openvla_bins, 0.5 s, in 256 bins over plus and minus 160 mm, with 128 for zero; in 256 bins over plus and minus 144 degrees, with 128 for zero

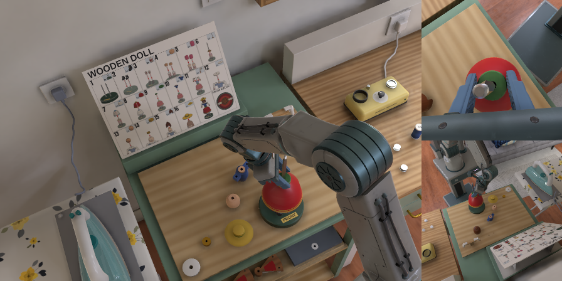R 195 96 1129, 59 50 64, -10 83 -56, 37. Camera 1201, -10 -56 -82

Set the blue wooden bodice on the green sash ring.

128 125 124 128 128 128 110
